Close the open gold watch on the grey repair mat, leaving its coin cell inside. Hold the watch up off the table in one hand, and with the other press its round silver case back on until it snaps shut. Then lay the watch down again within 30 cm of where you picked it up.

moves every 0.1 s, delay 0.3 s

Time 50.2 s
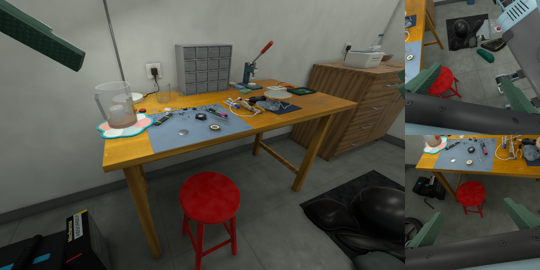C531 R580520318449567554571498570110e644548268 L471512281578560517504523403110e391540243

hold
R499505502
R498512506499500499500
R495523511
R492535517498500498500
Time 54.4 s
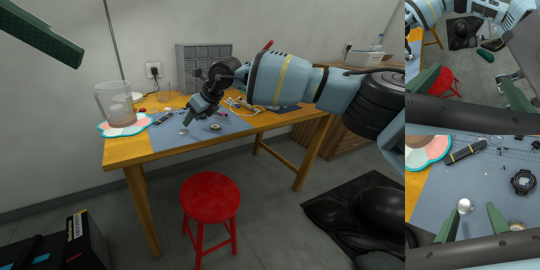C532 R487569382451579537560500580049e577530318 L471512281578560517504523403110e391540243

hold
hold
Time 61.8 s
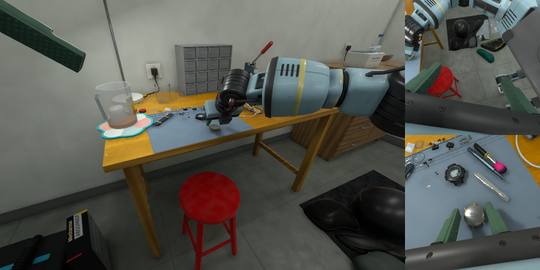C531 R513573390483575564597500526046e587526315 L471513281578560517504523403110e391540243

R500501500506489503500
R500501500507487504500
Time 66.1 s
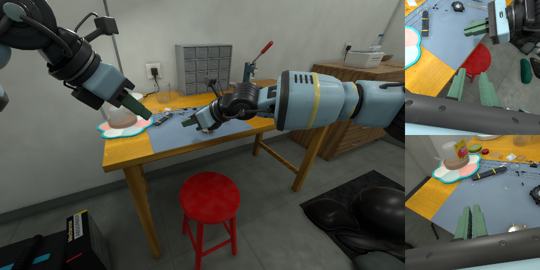C531 R488566374426550546553500585019e596530313 L467541336540578549576502435026e407537256

R531507514500507500500
R524506511500505500500
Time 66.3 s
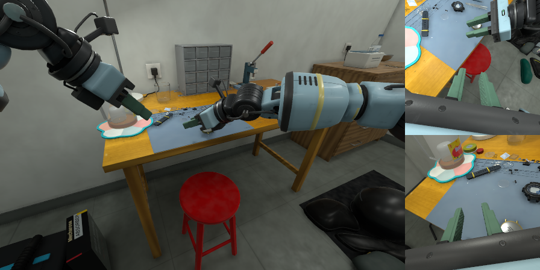C531 R494567377428550548556500583048e600531311 L467541336540578549576502435026e407537256

R516504507500503500500
R507502504
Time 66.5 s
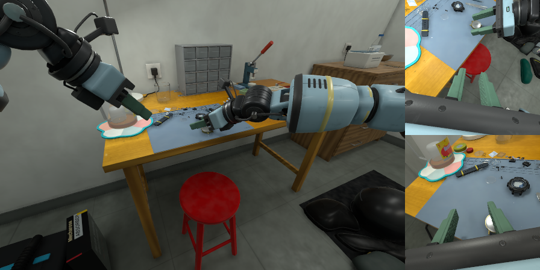C531 R501569380431550552560500580054e604532310 L467541336540578549576502435026e407537256

hold
R500500500
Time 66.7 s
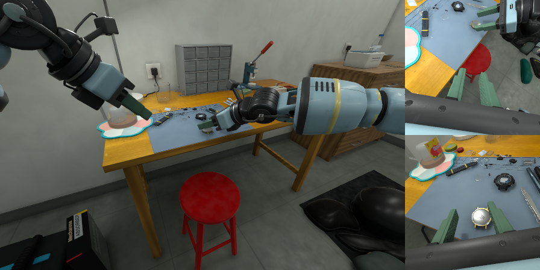C531 R505570382433550554563500578054e606532309 L467541336540578549576502435026e407537256

hold
R500500500
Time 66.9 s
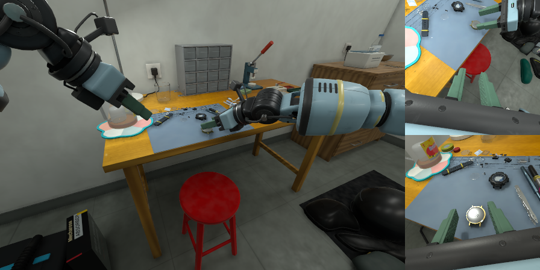C531 R507570382433550555563500577054e606532309 L467541336540578549576502435026e407537256

R498503502
R497507503
R496510504e495507504 Le500501500
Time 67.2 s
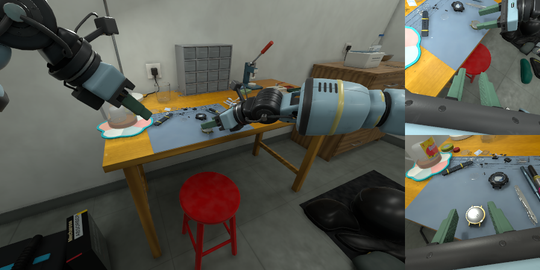C531 R507570382433550555563500577054e606532309 L467541336540578549576502435026e407537256

R495512505
R496511503
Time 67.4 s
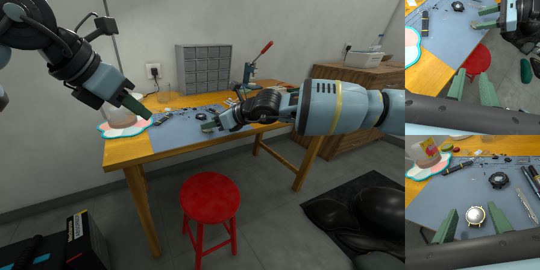C531 R506571383433550555563500577054e605533309 L467541336540578549576502435026e407537256

R498509501
R500507500
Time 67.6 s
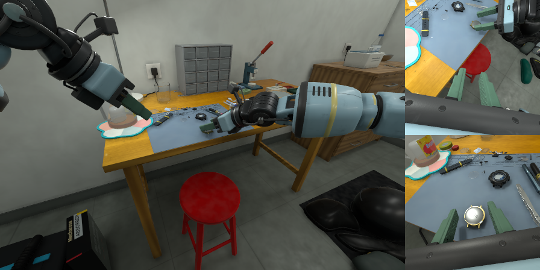C531 R505574384433550555563500577054e604535310 L467541336540578549576502435026e407537256

R500505500
hold
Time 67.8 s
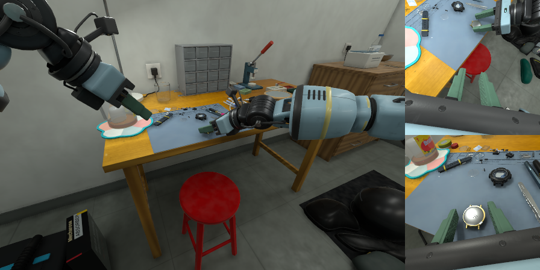C531 R504576384433550555563500577054e603535311 L467541336540578549576502435026e407537256

hold
R501501500
